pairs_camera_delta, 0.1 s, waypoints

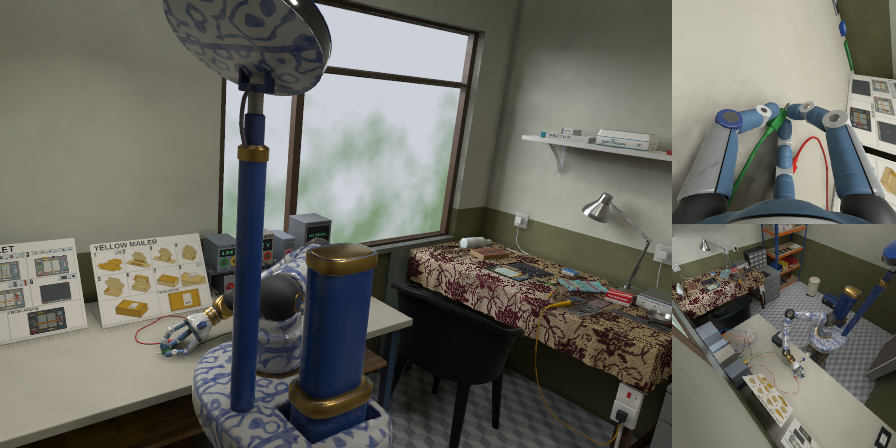R -511 377 1509, -74 53 -40, -67 -62 42, 11, tips 0 -15 146, 11 6 144, -11 7 146. Base. Camera 818, 9 -96 -26

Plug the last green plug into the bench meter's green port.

position x=+0 y=-2 z=-1 rotation rx=+0.1 ry=+0.0 rz=+0.0 grip=-2 thumb thumb_x=+0 thumb_y=+2 thumb_z=+0 index index_x=+1 index_y=+1 index_z=+1 middle middle_x=+1 middle_y=-3 middle_z=-1 | base forward=+0 left=+0 turn_left=+0.0
